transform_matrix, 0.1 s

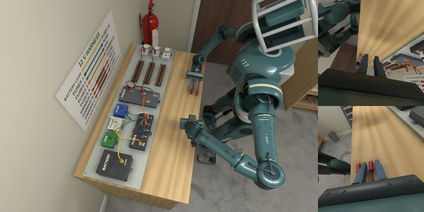R 319 -28 23, 2 82 -57, 100 -4 -2, 24. L 312 278 149, 6 -61 -79, 100 9 0, 17. Base. Camera 379 753 1019, 11 -52 -85, -98 -22 1
right matrix: 0.037 0.999 0.019 0.319 0.571 -0.037 0.820 -0.028 0.820 -0.020 -0.572 0.023; gripper: 0.024
left matrix: -0.071 0.996 0.060 0.312 0.785 0.093 -0.613 0.278 -0.616 0.003 -0.788 0.149; gripper: 0.017
base: 0.000 0.000 0.000

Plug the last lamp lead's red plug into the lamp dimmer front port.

right matrix: 0.037 0.999 0.019 0.319 0.571 -0.036 0.820 -0.027 0.820 -0.019 -0.572 0.014
